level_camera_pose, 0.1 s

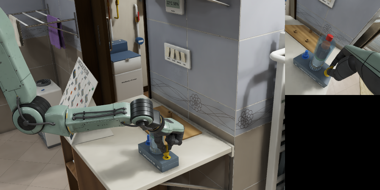R 44 668 1060, -3 99 17, 77 -9 63, 0, tips 24 44 148, 22 69 150, 8 54 76, -14 52 67. Base. Camera 753, -3 39 92, 100 7 0
R511667515497599517577491563000t500500500i500500500m500500500r500500500 B500500500

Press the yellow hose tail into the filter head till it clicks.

R511666515497599516577492563000t499513495i502486495
